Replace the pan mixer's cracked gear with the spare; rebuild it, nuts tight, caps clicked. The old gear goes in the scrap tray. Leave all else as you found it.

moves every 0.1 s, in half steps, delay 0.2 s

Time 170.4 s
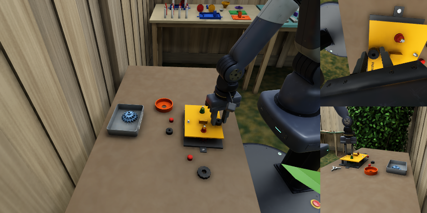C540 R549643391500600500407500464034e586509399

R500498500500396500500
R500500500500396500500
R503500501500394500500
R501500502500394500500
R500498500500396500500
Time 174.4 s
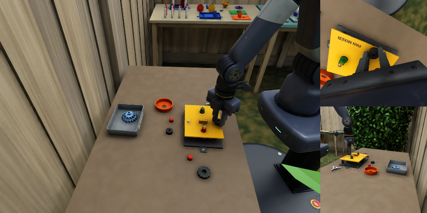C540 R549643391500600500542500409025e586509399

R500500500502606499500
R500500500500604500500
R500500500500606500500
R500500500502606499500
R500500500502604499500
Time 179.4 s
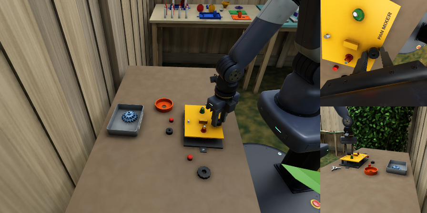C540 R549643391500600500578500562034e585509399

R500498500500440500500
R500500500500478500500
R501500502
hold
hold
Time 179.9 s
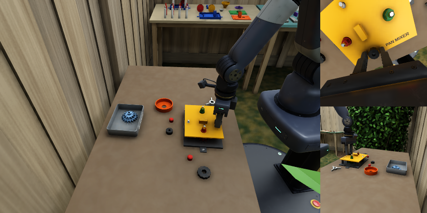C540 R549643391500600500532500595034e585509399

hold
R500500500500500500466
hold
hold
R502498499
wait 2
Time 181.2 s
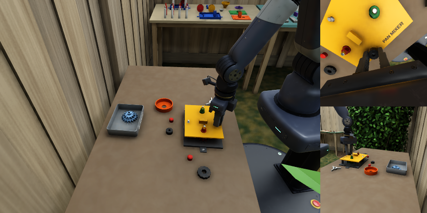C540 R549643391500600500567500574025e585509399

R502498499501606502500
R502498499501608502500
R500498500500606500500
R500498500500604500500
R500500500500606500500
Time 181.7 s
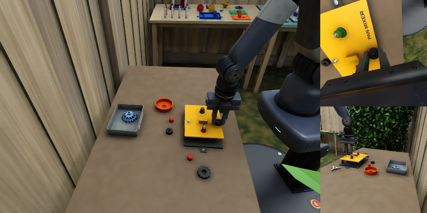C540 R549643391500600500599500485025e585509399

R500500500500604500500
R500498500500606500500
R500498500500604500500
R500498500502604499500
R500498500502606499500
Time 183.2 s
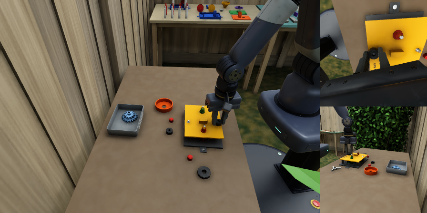C540 R549643391500600500400500495025e585509399

R503500501502606499500
R503500501500606500500
R503500501500582500500
R503500501499540498500
hold
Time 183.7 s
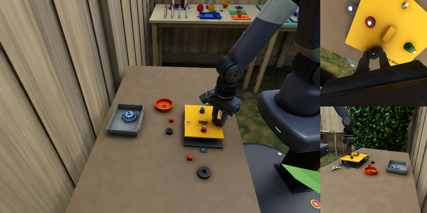C540 R549643391500600500441500581025e585509399

hold
R503500501499500498510
R503500501499500498509
R500498500
R500498500500500500500
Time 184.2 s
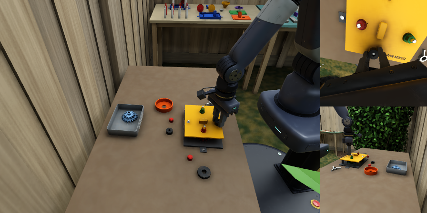C540 R549643391500600500456500590028e585509399

R500498500500492500500
R500500500500456500500
R500500500500418500500
R501500502500398500500
R501498502500394500500
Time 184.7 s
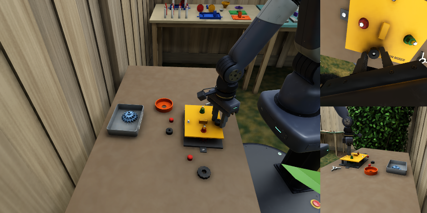C540 R549643391500600500438500578034e585509399

R501498502500394500500
R500500500500394500500
R500500500500396500500
R501498502499394498500
R501498502499394498500
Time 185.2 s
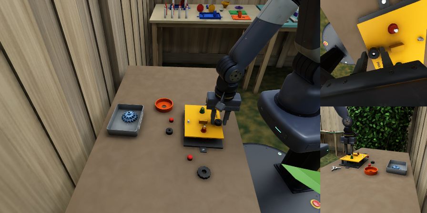C540 R549643391500600501400500502034e585509398

R500500500498396501500
R500500500498396501500
R501500502500394500500
R501498502500396500500
R503498501500396500500
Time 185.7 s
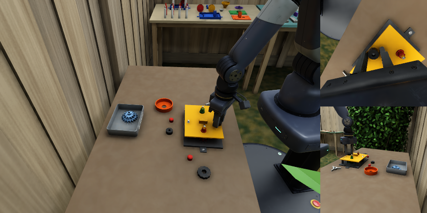C540 R549643391500600500452500412034e585509399

R501500502500396500500
R500500500500394500500
R500500500500396500500
R500498500500396500500
R501500502500396500500
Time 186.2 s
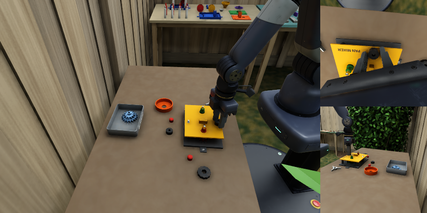C540 R549643391500600500537500407034e585509399

R501500502500394500500
R501500502500396500500
R500498500500396500500
R500498500500396500500
R500498500500394500500
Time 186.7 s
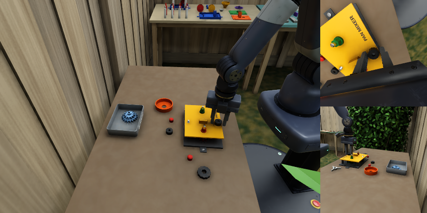C540 R549643391500600500598500479034e585509399

R501500502500394500500
R501500502500396500500
R503500501500396500500
R502498499500404500500
R500498500500440500500
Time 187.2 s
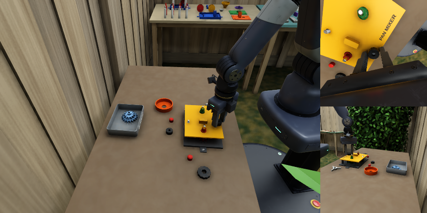C540 R549643391500600500572500570034e585509399

R501500502500476500500
R501500502
hold
R500498500500502500466
hold
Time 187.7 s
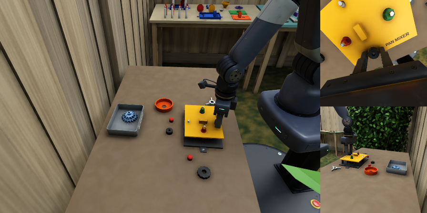C540 R549643391500600500532500595034e585509399

hold
R500500500
R500500500498506501500
R500500500500542500500
R500500500500582500500
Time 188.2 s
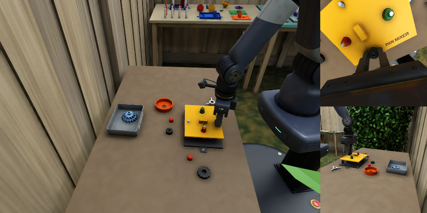C540 R549643391500600500533500595025e585509399

R500500500500600500500
R500500500500604500500
R501500502500604500500
R501500502500604500500
R501500502501604502500
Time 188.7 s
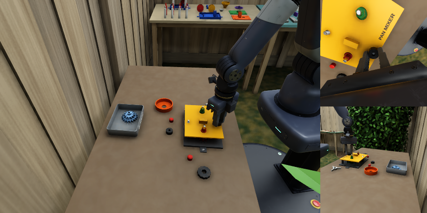C540 R549643391500600500585500552025e585509399

R501500502501604502500
R501500502500602500500
R501500502500602500500
R503500501502604499500
R503500501502604499500
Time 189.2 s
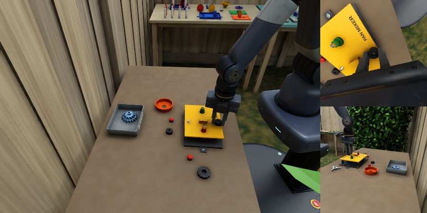C540 R549643391500600500591500459025e585509399

R503500501502602499500
R503500501502604499500
R503500501500602500500
R503500501500604500500
R503500501502604499500
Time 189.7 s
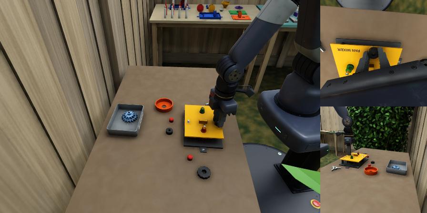C540 R549643391500600500517500402025e585509399

R503500501502604499500
R503500501502604499500
R503500501502604499500
R502500499502604499500
R502500499502596499500
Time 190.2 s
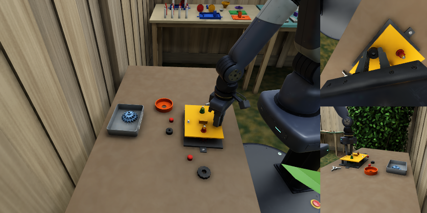C540 R549643391500600500429500430025e585509399

R502500499500562500500
hold
R501500502500508500500
hold
hold
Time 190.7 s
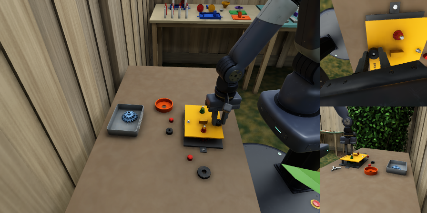C540 R549643391500600500401500486026e585509399

R501500502500504500512
hold
hold
hold
R500496500
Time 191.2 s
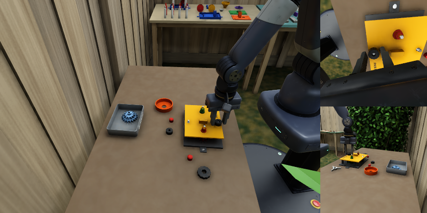C540 R549643391500600500401500487038e585509399

R500480500
R498464501500496500500
R483450502500482500500
R462448501500464500500
R431474502500440500500
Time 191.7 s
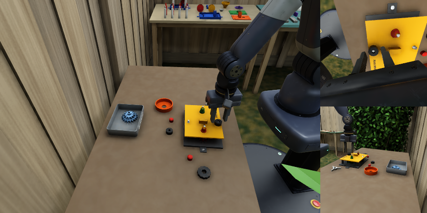C540 R547637391500600501402500482038e591506400

R404504502499422498500
R391522502499410498500
R393524501500406500500
R395524502498402501500
R403524503498406501500
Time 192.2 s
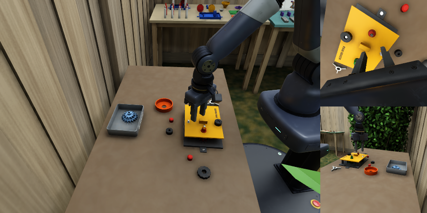C540 R526636391501600500431501428038e581511400

R418524502499414503500
R435526500501426502500
R462530501501452502500
R485532501499476503500
R498520501498490501500
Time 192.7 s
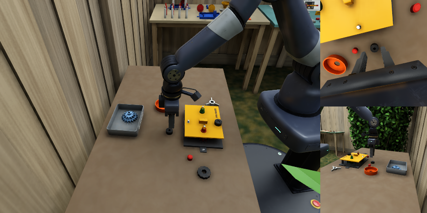C540 R503643391501600501502501400038e564525399

hold
hold
R503498501501500502500
hold
hold
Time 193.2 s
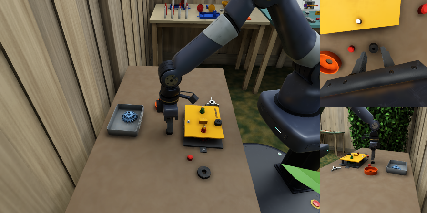C540 R502647391500600500509500400038e560528399

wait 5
R503508501
R503520501
R503528501
R501528502
R501522502
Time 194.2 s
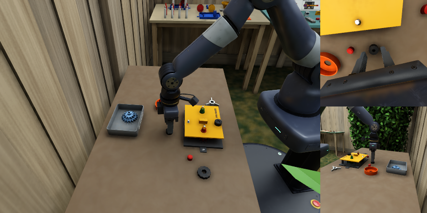C540 R502650391500600500509500400038e560529399

R503514501
R503508501
hold
hold
hold
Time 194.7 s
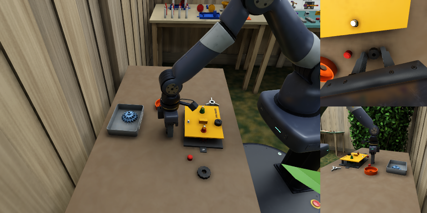C540 R502655391500600500509500400038e557532398

R501498502500500500462
hold
hold
R502498499
hold
hold
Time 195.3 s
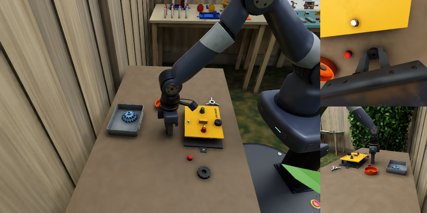C540 R502654392500600500509500400025e557532398

R501490502500498500500
R501476502500494500500
R504464503500478500500
R510462502500454500500
R517460502500434500500
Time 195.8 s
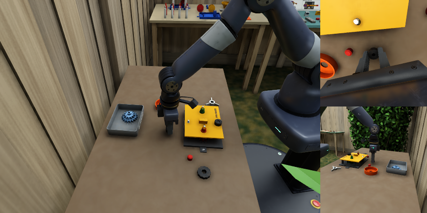C540 R503650392500600500517500401025e559530399

R527458504499422498500
R534458505499412498500
R541460506500404500500
R542466508500400500500
R542470508500400500500
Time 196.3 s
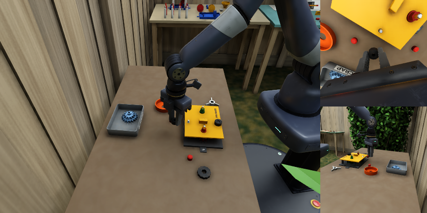C540 R509641392500600500573500432025e566523400

R539478507500404500500
R537484506500410500500
R531498504499416498500
R520512503499428498500
R511522503500450500500
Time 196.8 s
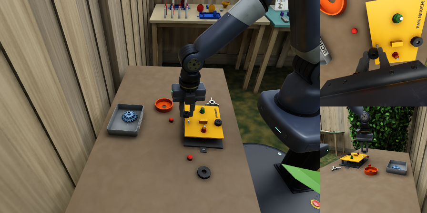C540 R519635394500600500599500514025e576515401

R505526502500474500500
R503522501500490500500
hold
hold
hold
